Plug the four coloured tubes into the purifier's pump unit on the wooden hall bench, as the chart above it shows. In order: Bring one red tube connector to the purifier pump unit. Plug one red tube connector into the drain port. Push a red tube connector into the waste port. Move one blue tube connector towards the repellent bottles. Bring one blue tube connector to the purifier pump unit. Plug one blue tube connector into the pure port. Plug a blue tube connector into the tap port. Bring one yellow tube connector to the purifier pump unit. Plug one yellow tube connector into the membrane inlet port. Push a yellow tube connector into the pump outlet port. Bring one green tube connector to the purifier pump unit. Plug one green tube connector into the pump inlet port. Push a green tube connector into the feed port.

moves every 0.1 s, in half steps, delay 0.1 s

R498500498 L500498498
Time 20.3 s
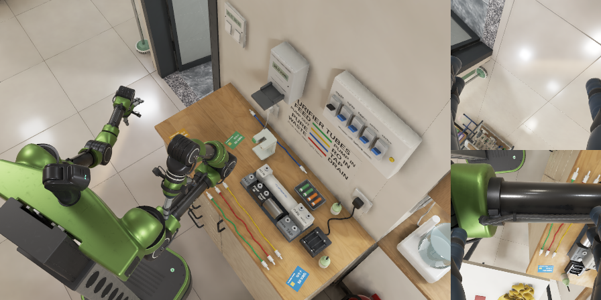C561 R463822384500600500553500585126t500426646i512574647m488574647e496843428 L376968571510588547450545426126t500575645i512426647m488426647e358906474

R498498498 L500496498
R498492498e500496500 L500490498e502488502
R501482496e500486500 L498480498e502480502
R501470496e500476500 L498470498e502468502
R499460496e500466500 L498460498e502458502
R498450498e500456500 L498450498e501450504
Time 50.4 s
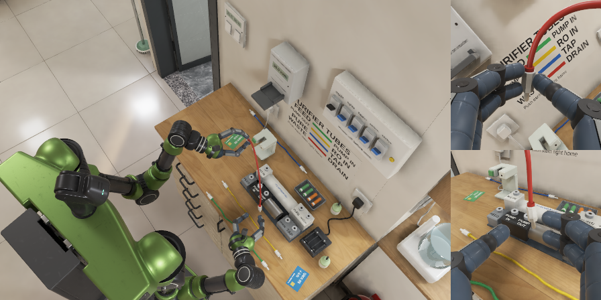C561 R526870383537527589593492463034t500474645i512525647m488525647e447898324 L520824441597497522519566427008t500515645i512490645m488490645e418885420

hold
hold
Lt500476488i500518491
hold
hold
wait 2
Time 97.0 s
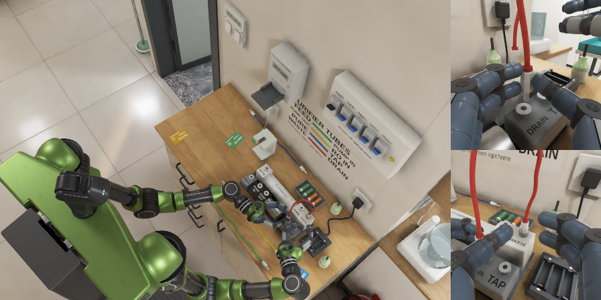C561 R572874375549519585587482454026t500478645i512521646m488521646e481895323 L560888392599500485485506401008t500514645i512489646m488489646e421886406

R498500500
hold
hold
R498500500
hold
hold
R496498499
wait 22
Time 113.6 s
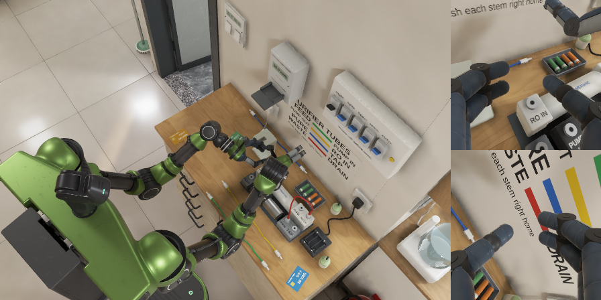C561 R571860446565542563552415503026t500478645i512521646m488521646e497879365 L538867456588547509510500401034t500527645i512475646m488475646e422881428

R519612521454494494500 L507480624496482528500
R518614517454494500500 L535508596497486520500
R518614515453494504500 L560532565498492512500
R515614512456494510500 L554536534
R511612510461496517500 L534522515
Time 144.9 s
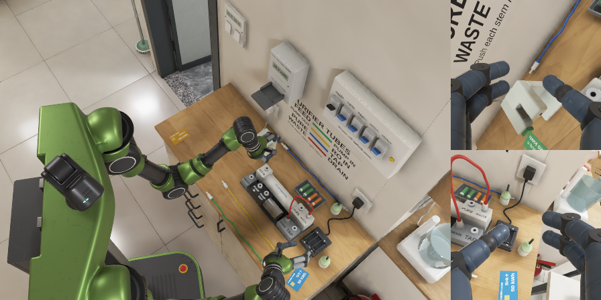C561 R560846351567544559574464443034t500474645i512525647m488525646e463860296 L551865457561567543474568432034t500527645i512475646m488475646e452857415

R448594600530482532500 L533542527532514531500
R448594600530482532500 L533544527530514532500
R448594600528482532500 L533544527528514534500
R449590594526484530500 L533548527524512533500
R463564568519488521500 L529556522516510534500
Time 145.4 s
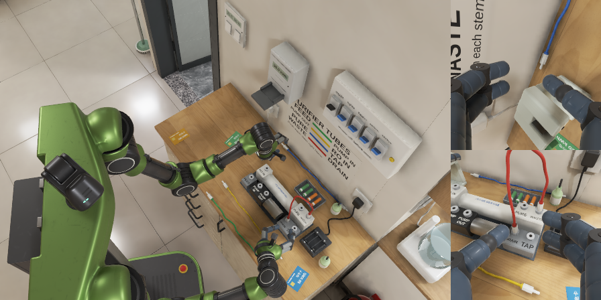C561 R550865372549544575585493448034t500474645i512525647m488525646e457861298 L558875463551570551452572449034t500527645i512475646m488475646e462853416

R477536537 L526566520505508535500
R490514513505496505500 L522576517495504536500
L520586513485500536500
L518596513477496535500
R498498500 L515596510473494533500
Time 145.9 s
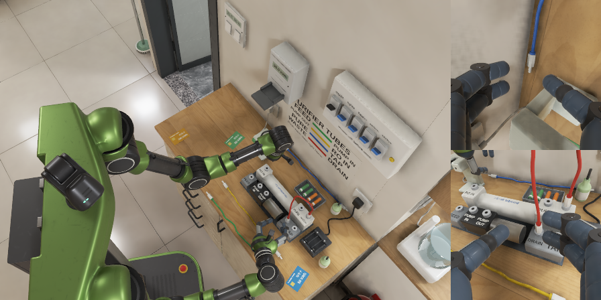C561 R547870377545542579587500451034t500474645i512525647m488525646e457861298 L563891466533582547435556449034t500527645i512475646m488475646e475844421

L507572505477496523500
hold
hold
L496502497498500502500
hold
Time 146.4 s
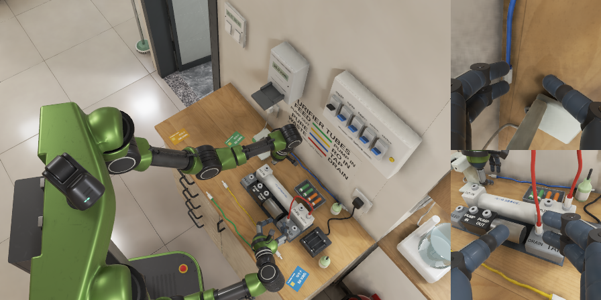C561 R547870377544542579587500451034t500474645i512525647m488525646e457861298 L564900467524589539431544443034t500527645i512475646m488475646e482837425

hold
hold
hold
hold
R497498495
L497496495
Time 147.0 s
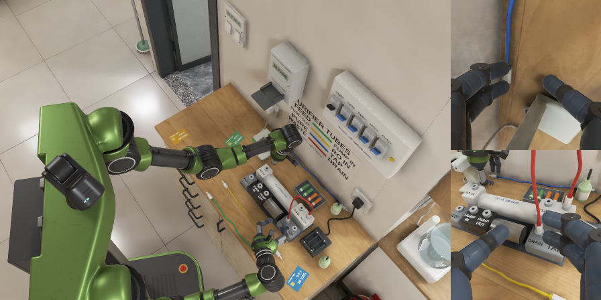C561 R548870377544542579587500451034t500474645i512525647m488525646e457861298 L564901467523589539431543442034t500527645i512475646m488475646e482836425

hold
hold
L498498498
hold
hold
Lt500487501i500484501m500485501
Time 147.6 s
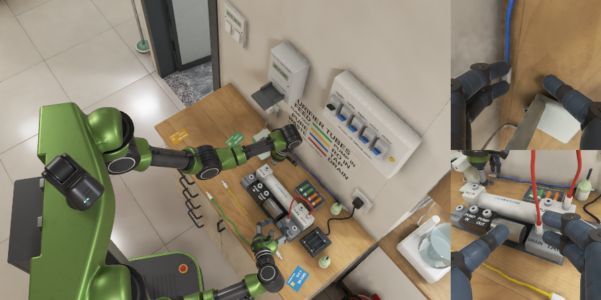C561 R547870377544542579587500451034t500474645i512525647m488525646e456861298 L564901467523589539431543442034t500527645i512475646m488475646e482837425

Lt500482497
Lt500481496i500485500m500485500
Lt500480493i500491499m500490499
Lt500483494
Li500497500
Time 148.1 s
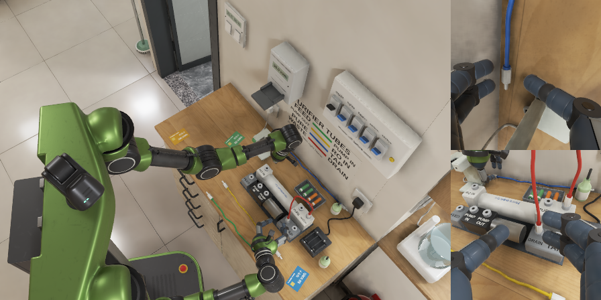C561 R547870377544542579587500451034t500474645i512525647m488525646e456861298 L564900467523589539431543442026t500500640i512457646m488457647e482837425

Lt500494498
hold
hold
L497520510502496500500
L494540517504494501500
L493550519502494500500
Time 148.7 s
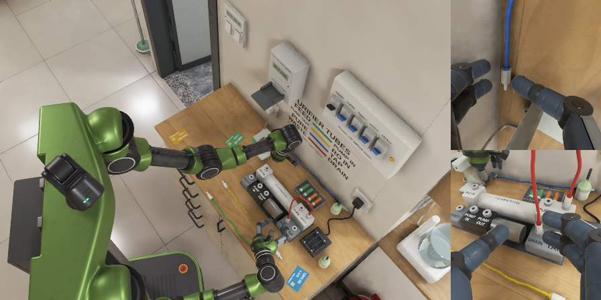C561 R547870376544542579587500451034t500474645i512525647m488525646e456861298 L564903468522589540431544442021t500495638i512455647m488456646e483836425

L496546514500496498500
L499530504498498498500
R498498498 L503516492496500497500
L511504481497504495500
L516500472495508495500
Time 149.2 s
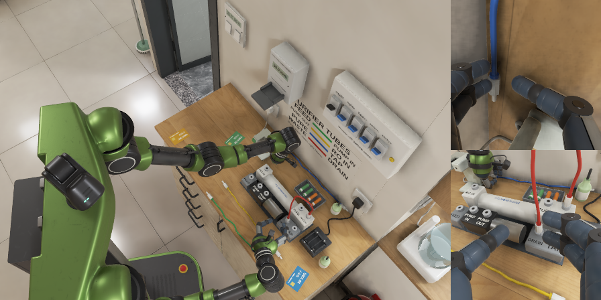C561 R547870377544542579587500451034t500474645i512525647m488525646e456861298 L565910469523589539433544440022t500495638i512455647m488456646e484834426

L519498466493512495500
L519496464493512495500
L516492470493510495500
L511490481495510495500
L504490501493512491500
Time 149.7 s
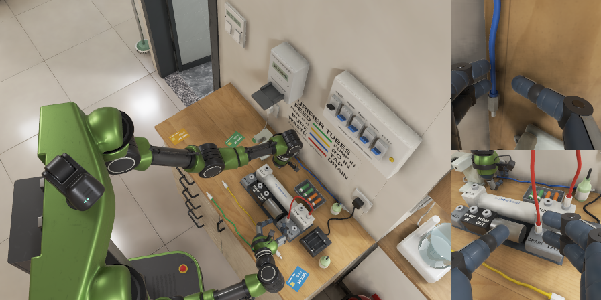C561 R547870376544542579587500451034t500474645i512525647m488525646e456861298 L569909463529590534430543443022t500495638i512455647m488456646e485834425

L498492516493516489500
L495500522493516489500
L494506517495512493500
L493508509494506497500
L492504499494500503500
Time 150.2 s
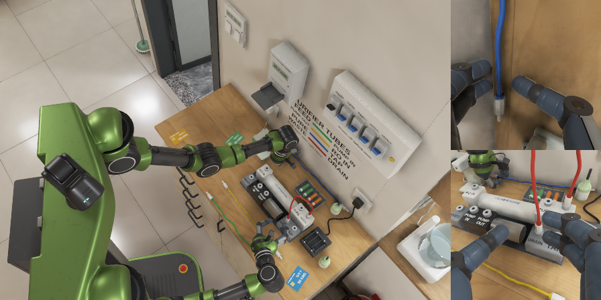C561 R547869377544542579587500451034t500474645i512525647m488525646e456861298 L568909466536589527428545448022t500495638i512455647m488456646e482836427

L487500488493492509500
L483498479490488513500
L477496473490484513500
L476496468490482511500
L477492473493484509500
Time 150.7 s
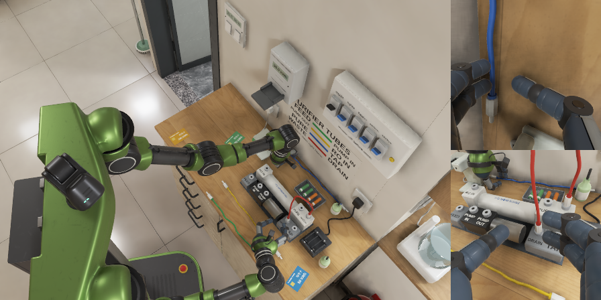C561 R547870376544542579587500451034t500474645i512525647m488525646e456861298 L565910462528593524429537440022t500495638i512455647m488456646e483835427

L485486480495488505500
L489466490498492502500
L492450499503496496500
L494452501
hold
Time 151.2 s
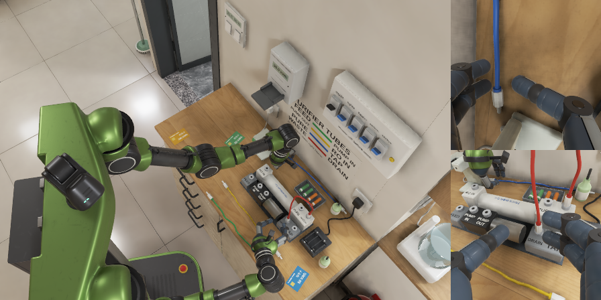C561 R547870376544542579587500451034t500474645i512525647m488525646e456861298 L563904460526593524432536435022t500495638i512455647m488456646e481838426

hold
hold
hold
hold
hold
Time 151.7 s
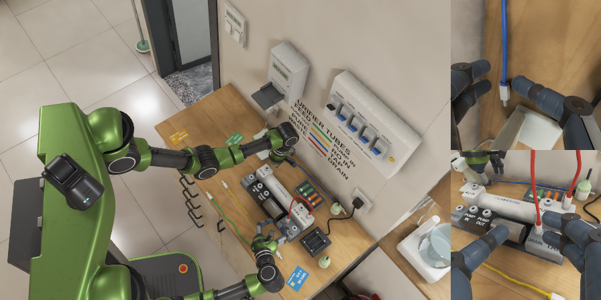C561 R547870376544542579587500451034t500474645i512525647m488525646e456861298 L563902460526593525432536436022t500495638i512455647m488456646e480838426

hold
hold
L495502505502486500500
L492506513502470502500
L489508519504458503500
L489508523504452503500
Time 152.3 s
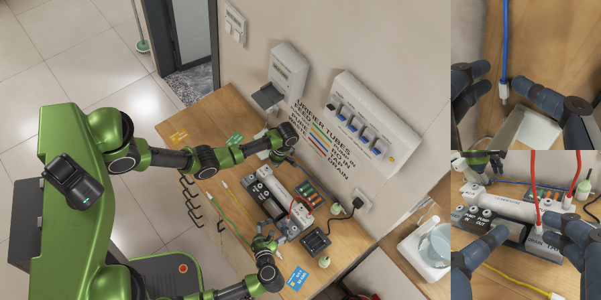C561 R547869376544542579587500451034t500474645i512525647m488525646e456861298 L563903462523593528438536430022t500495638i512455647m488456646e481838426

L487508522504450503500
L487510522504452503500
L487512520502454502500
L490514517502460500500
L492518511502472500500
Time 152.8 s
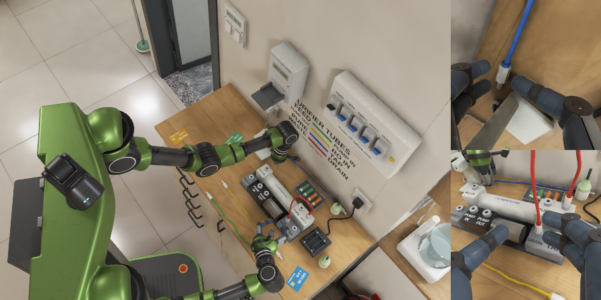C561 R547869376544542579587500451034t500474645i512525647m488525646e456861298 L560905467511593535463537414022t500495638i512455647m488456646e482836428

L493522507502484500500
L496518501
L499514496500500500500
L502506488500508500500
L503502478498516500500
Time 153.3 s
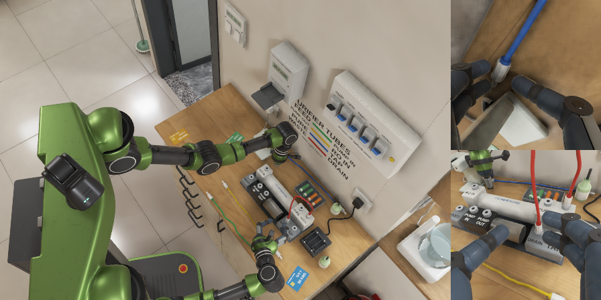C561 R547869376544542579587500451034t500474645i512525647m488525646e456861298 L560909468507593537471537412022t500495638i512455647m488456646e483835428

L506498473498522500500
L506496469498526500500
L507496467498528500500
L507496465498528500500
L504496470498524500500
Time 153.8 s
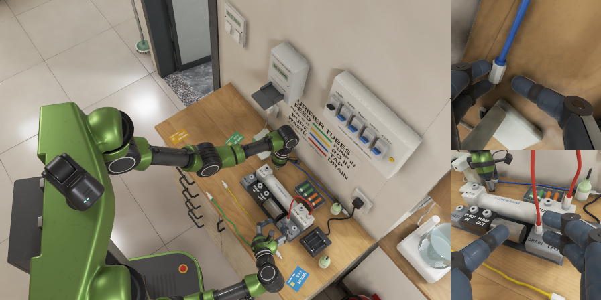C561 R547869376544542579587500451034t500474645i512525647m488525646e456861298 L561909462513593534458536417022t500495638i512455647m488456646e482836426

L501494480498518500500
L497486494496516499500
L495476503492518501500
L506470515490524503500
L519470521487530504500
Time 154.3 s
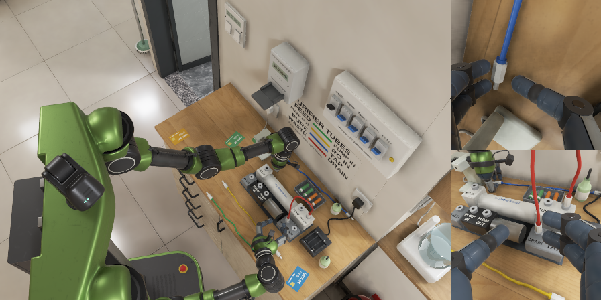C561 R547869376544542579587500451034t500474645i512525647m488525646e456861298 L562907460517594529447534422022t500495638i512455647m488456646e482836426

L520476517490526503500
hold
hold
hold
hold
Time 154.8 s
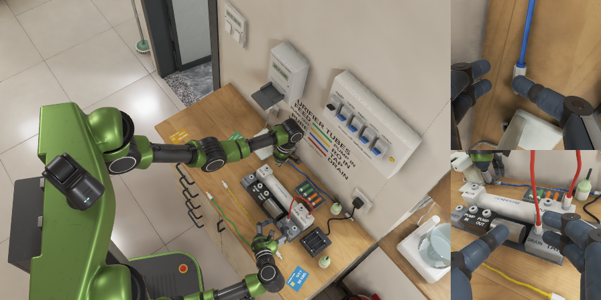C561 R548870376544542579587500451034t500474645i512525647m488525646e456861298 L565904462519596522436529428022t500495638i512455647m488456646e487830429

hold
Lt500504502i500505500m500505500
hold
Lt500504502
L498498498
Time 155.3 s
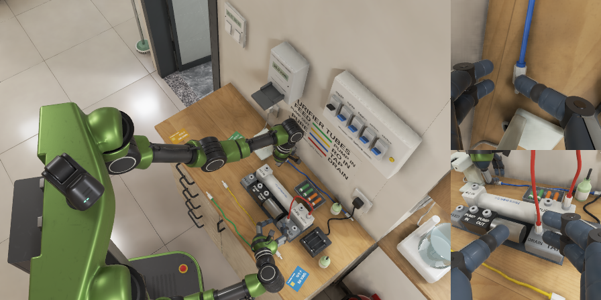C561 R547869376544542579587500451034t500474645i512525647m488525646e456861298 L565904462519596522436529428021t500499640i512460647m488460646e487830430

hold
Li500501500
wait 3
L490504497500506500500
L484510496498512502500
L482518496498512502500
L488520498
L494516497500504500500
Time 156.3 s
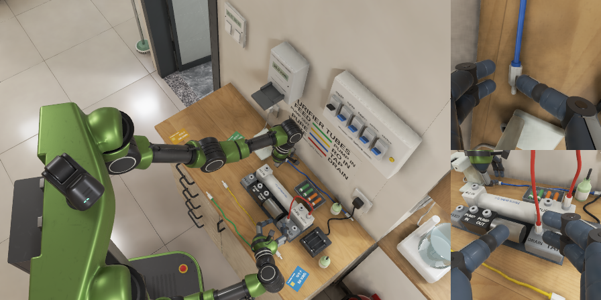C561 R547869376544542579587500451034t500474645i512525647m488525646e456861298 L563906462519596520433528431021t500499640i512460647m488460646e486831429

hold
L498502498
hold
hold
hold
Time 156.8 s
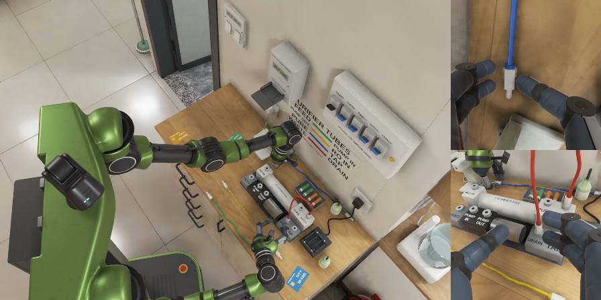C561 R547869376544542579587500451034t500474645i512525647m488525646e456861298 L563908462520596520432528432021t500499640i512460647m488460646e486831430

L496504499
L496508497
L498508498
hold
Lt500501501
Lt500502502
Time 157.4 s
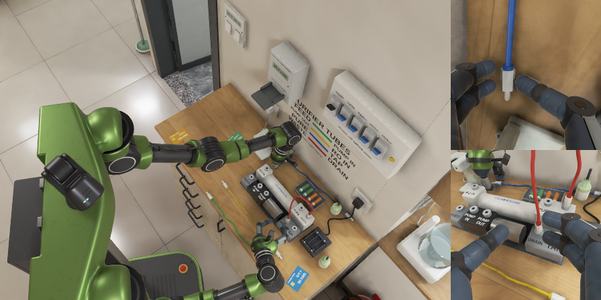C561 R547869376544542579587500451034t500474645i512525647m488525646e456861298 L563909462520596520432528432020t500498639i512460647m488460646e487830430

Lt500503503
Lt500505504
Lt500502502i500508500m500509500
Lt500499499i500513501m500512501
Lt500497498i500513501m500512501
Lt500496496i500513500m500512500
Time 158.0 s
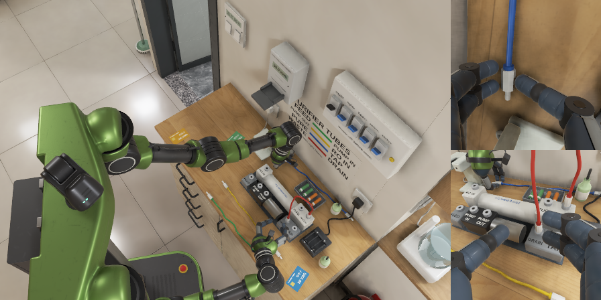C561 R547869376544542579587500451034t500474645i512525647m488525646e457861298 L563909462520596520432528432012t500497640i512468647m488468647e487830430

L496500499i500514499m500513500
Lt500496496i500514498m500514499
Lt500496497
Lt500494498
Lt500493498
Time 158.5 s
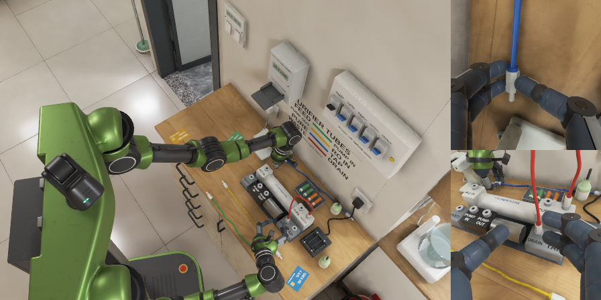C561 R547869376544542579587500451034t500474645i512525647m488525646e456861298 L564909462520596520432528432007t500498638i512473648m488473649e487830430

Lt500491498
hold
hold
Lt500500498
Lt500500497
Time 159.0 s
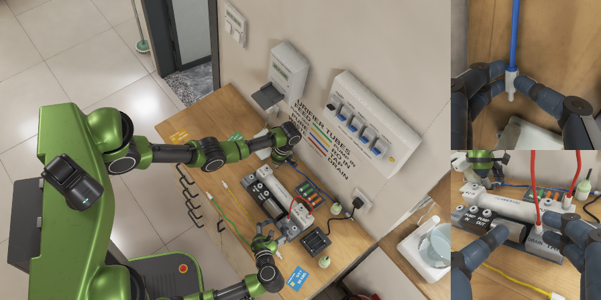C561 R547869376544542579587500451034t500474645i512525647m488525646e456861298 L563909462520596520432528432007t500496640i512472649m488472649e487830430

Lt500499496
Lt500496495
Lt500493496
Lt500490496i500509498
Lt500494500i500506498m500507498
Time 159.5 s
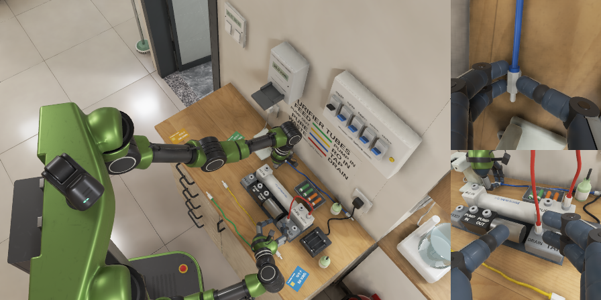C561 R547869376544542579587500451034t500474645i512525647m488525646e456861298 L564909462520596520432529432007t500498638i512474648m488474649e487830430

Lt500505504i500514495m500515495
Lt500498498i500523491m500524491
Lt500491493i500528490m500528490
Lt500487491i500523492m500523492
L494492497507500493500t500485491i500521493m500521493
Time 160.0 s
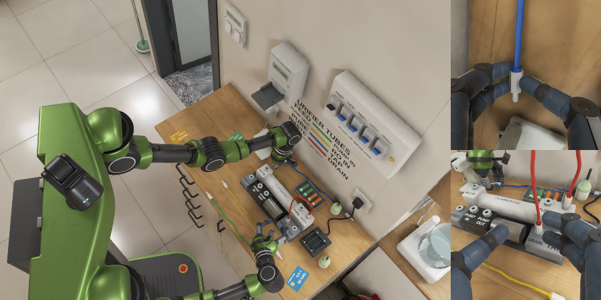C561 R547869376544542579587500451034t500474645i512525647m488525646e456861298 L564909462520596520432528432007t500502640i512478647m488478647e487830430

L493474495519500482500m500520493
L494458497528500474500
L496448499533500466500
L498448502535500464500
L500452502535500464500
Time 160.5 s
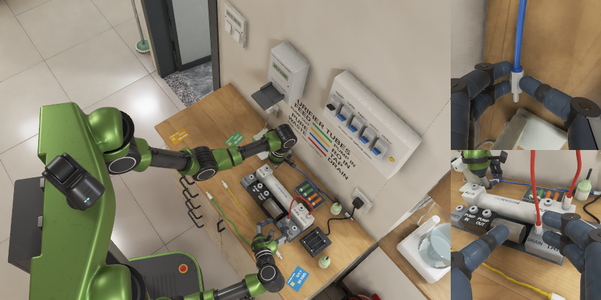C561 R547869376544542579587500451034t500474645i512525647m488525646e456861298 L564903463533588533437547438007t500502640i512478647m488478647e474844422

L501454504535500464500
L503456506535500464500
L503456506535500464500t500484490i500520493
L501456506535500464500
L501456504535500464500
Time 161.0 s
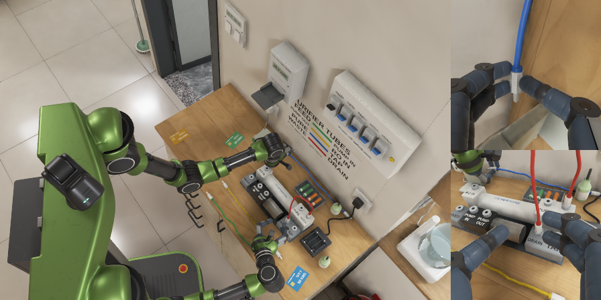C561 R547870376544542579587500451034t500474645i512525647m488525646e457861298 L565894464552568552452574452007t500502640i512478647m488478647e462853415

L502456502535500464500
L502456502535500464500
L501456504537500465500
L501456504537500463500
L501456504535500462500
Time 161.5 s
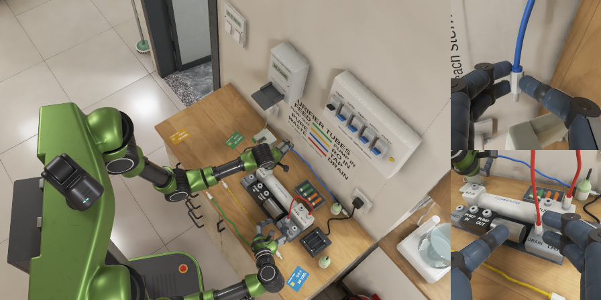C561 R547869376544542579587500451034t500474645i512525647m488525646e457861298 L566885466565539565472592473007t500502640i512478647m488478647e451858410

L501450504531502464500t500483489m500519494
L501440504525504467500
L501422504516506470500
L501404504505508475500
L501386506495510477500
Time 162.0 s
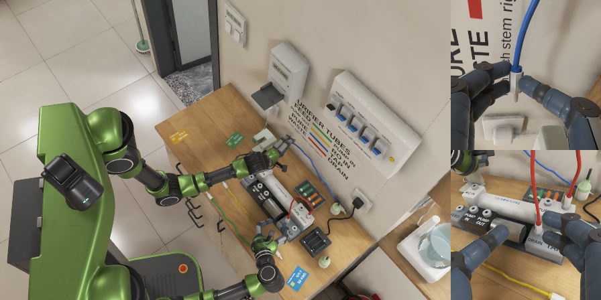C561 R547869376544542579587500451034t500474645i512525647m488525646e457861298 L567873467572512568494599490006t500501639i512477647m488477648e445860408

L501370508487512480500
L499364504480514481500
L498362500476518481500
L493368489472520480500
L487376478469522478500
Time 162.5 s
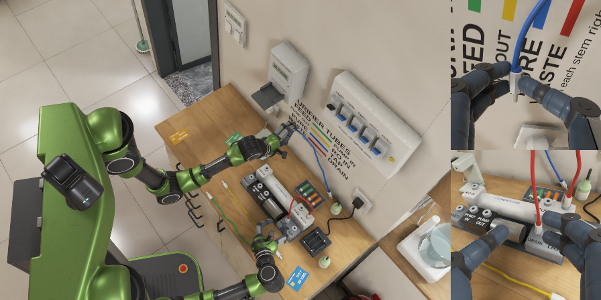C561 R547869376544542579587500451034t500474645i512525647m488525646e457861298 L567847468579508560506598479006t500500638i512477648m488477648e447859411

L477388465467524477500
L466400455467524475500
L451414445465524475500
L434426439465524475500
L421440431465526475500
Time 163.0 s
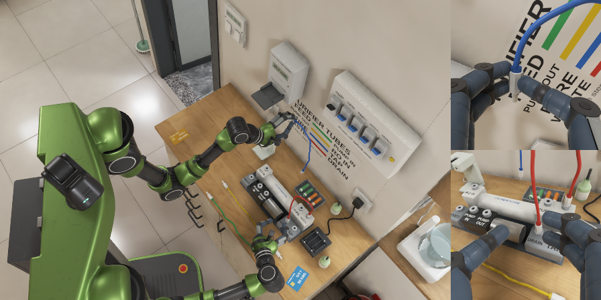C561 R547870376544542579587500451034t500474645i512525647m488525646e457861298 L562827460589507546515588455006t500500638i512477648m488477648e446859413

L409454427467524475500
L401474424469524478500
L393492423470522480500
L387510422472520480500
L386522420472518480500
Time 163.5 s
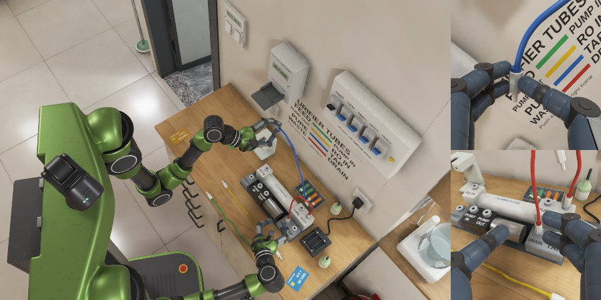C561 R547869376544542579587500451034t500474645i512525647m488525646e457861298 L544820445596502529519573435006t500500638i512477648m488477648e428863406

R482498500505496495500 L408520437478514485500
R460498501512488487500 L441512460t500484489m500521493
R441500502517480480500
R433500503521478477500
R445500505517482480500
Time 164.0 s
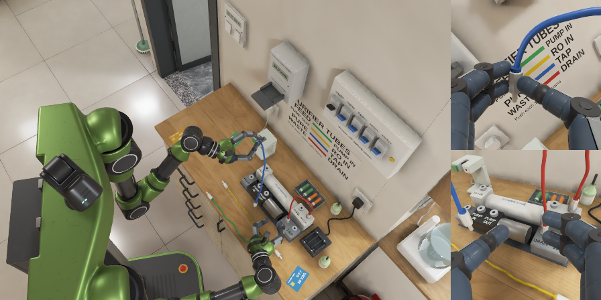C561 R541869377542534584590496457034t500474645i512525647m488525646e452862297 L530823435597497522519564426005t500499637i512477648m488477648e414863397

R463500503512488487500
hold
R492498499
hold
hold
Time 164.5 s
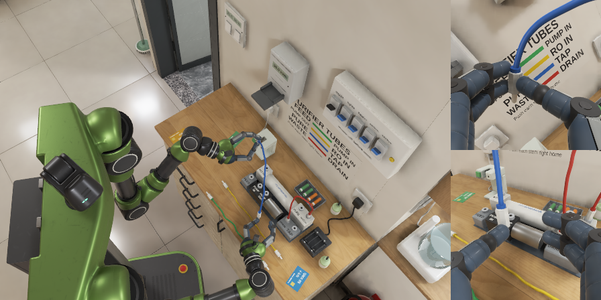C561 R536869377538526589592492463034t500474645i512525647m488525646e449863296 L530823435597497522519564425005t500499637i512477648m488477648e413863397

hold
hold
hold
hold
hold
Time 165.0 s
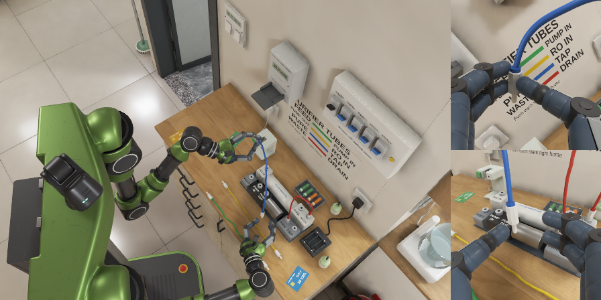C561 R536869377538526589592493463034t500474645i512525647m488525646e449863296 L530823435597497522519564425005t500499637i512477648m488477648e413863397

hold
hold
hold
Lt500486491i500522492m500522492
hold
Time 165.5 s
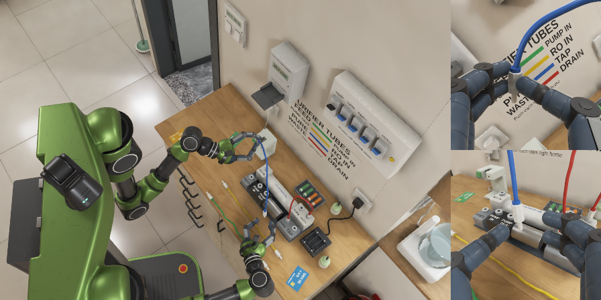C561 R536869377538526589592493463034t500474645i512525647m488525646e449863296 L530823435597497522519564425005t500499636i512477648m488477648e413863397

hold
hold
hold
hold
hold
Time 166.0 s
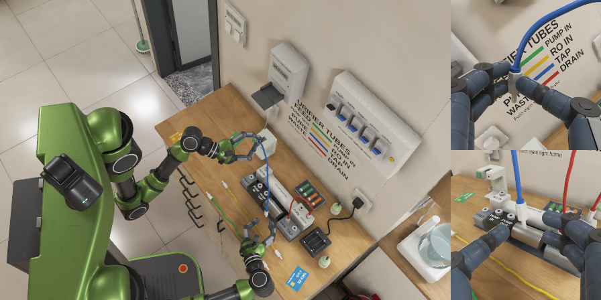C561 R536869377538526589592493463034t500474645i512525647m488525646e449863296 L530823435597497522519564425005t500499636i512477648m488477648e413863397

hold
hold
hold
hold
hold
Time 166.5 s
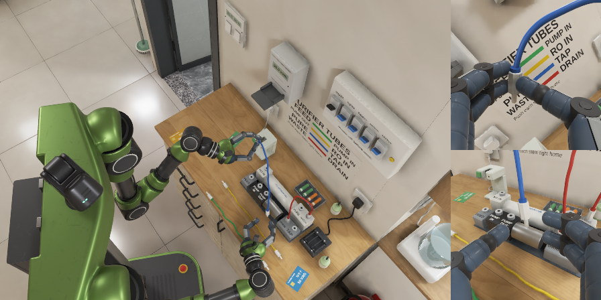C561 R536869377538526589592493463034t500474645i512525647m488525646e449863296 L530823435597497522519564425005t500499636i512477648m488477648e413863397

hold
hold
hold
Lt500487492
hold
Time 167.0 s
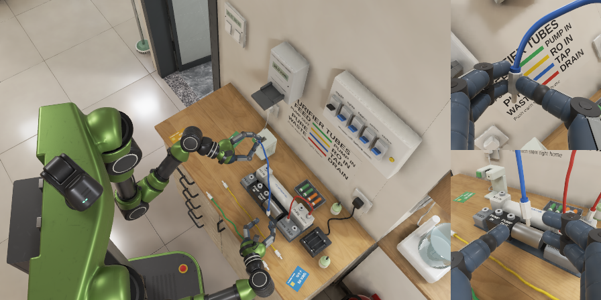C561 R536869377538526589592493463034t500474645i512525647m488525646e449863296 L530823435597497522519564425005t500499636i512477648m488477648e413863397

hold
hold
hold
hold
hold
hold
